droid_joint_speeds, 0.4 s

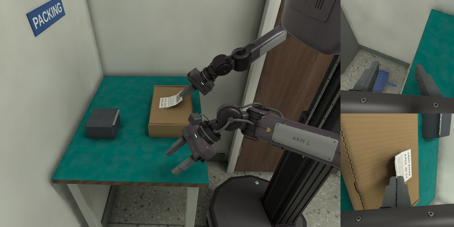R joints -36 19 -13 111 18 -30 108, 394 -251 120, 72 -10 -69, 68 -10 73, 0. L joints 13 33 -71 100 50 -54 38, 483 135 154, 75 13 -64, 17 -98 1, 60. Torso joints 930. Base. Camera 532 555 685, -8 -77 -64, -99 11 -1

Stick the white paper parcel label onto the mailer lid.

[-0.01, -0.04, -0.07, -0.21, 0.12, 0.38, -0.02, 0.87, 0.00, 0.00, 0.00, -0.01, 0.00, 0.00, 0.00, 0.45, 0.002, 0.000, 0.000, 0.000]
